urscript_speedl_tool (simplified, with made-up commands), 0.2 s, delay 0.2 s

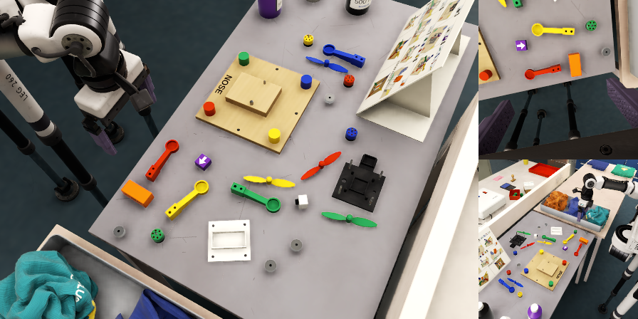R -234 627 432, 0 100 0, -48 0 -88, 110. Base. Camera 896, -6 87 49, 100 7 0

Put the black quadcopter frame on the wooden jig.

speedl(in_tool([0.039, -0.020, -0.010, 0.00, 0.00, -0.13]), a=5)
rq_move(12)
set_base([0.002, 0.000, 0.00])
